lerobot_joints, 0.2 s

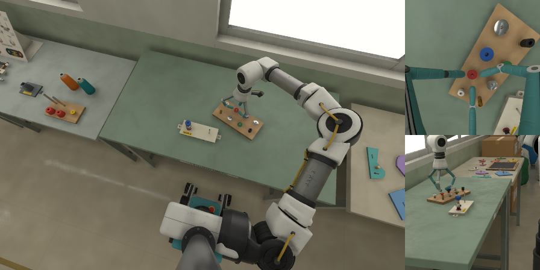R joints 117 19 -125 77 -62 71 68, 604 -29 925, 0 0 -100, -93 36 0, 36, tips 0 -25 167, 21 12 167, -21 12 167. Torso joints 305. Camera 95 10 1804, 34 10 -93, 28 -96 0
{"j1.pos": 117.0, "j2.pos": 18.5, "j3.pos": -124.6, "j4.pos": 76.9, "j5.pos": -61.8, "j6.pos": 70.9, "j7.pos": 68.0, "grip.pos": 21, "thumb_x.pos": 0.0, "thumb_y.pos": -24.5, "thumb_z.pos": 167.3, "index_x.pos": 21.3, "index_y.pos": 12.2, "index_z.pos": 167.3, "middle_x.pos": -21.3, "middle_y.pos": 12.3, "middle_z.pos": 167.3, "t1.pos": 304.8}

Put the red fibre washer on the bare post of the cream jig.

{"j1.pos": 115.6, "j2.pos": 18.6, "j3.pos": -124.7, "j4.pos": 77.0, "j5.pos": -63.0, "j6.pos": 69.7, "j7.pos": 68.5, "grip.pos": 21, "thumb_x.pos": 0.0, "thumb_y.pos": -24.3, "thumb_z.pos": 167.0, "index_x.pos": 22.1, "index_y.pos": 12.6, "index_z.pos": 167.3, "middle_x.pos": -22.0, "middle_y.pos": 12.7, "middle_z.pos": 167.3, "t1.pos": 304.6}
